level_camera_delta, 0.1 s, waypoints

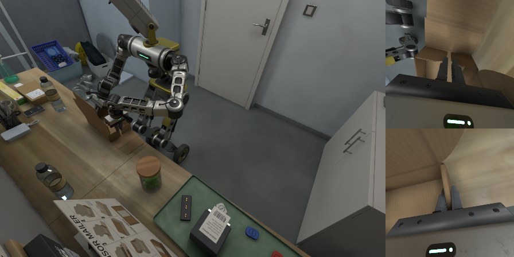R -551 821 862, -40 77 -49, -77 1 64, 9. L -362 788 729, -11 99 8, -63 -1 -77, 11. Base. Camera 1602, 5 72 69, 100 -7 0

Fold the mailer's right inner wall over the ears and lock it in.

R497509501501500500499 L501507501500500499501 B500500500
